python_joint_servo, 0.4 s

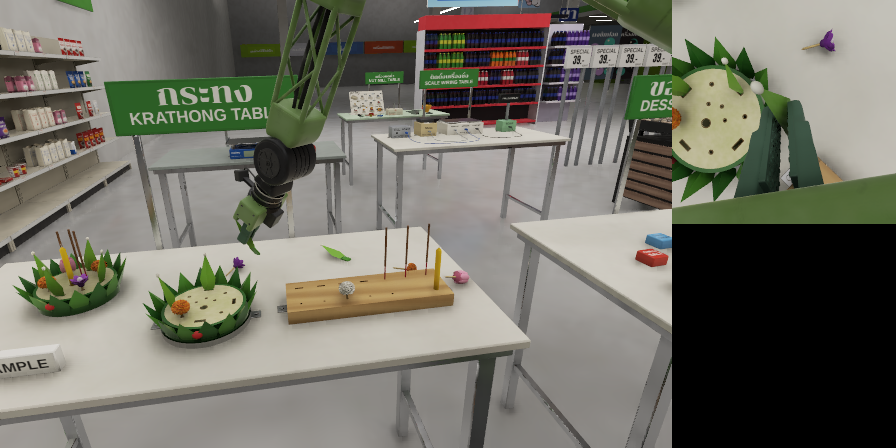R joints -7 53 103 1 -11 -10, 1006 108 142, 58 6 -81, 23 -97 9, 10. Torso joints 816. Base. Camera 328 597 490, 60 -71 -36, -77 -63 -3
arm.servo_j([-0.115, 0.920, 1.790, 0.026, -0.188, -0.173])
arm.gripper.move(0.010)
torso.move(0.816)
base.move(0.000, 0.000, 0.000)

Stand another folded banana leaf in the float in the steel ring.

arm.servo_j([-0.160, 0.920, 1.867, 0.211, -0.392, -0.031])
arm.gripper.move(0.009)
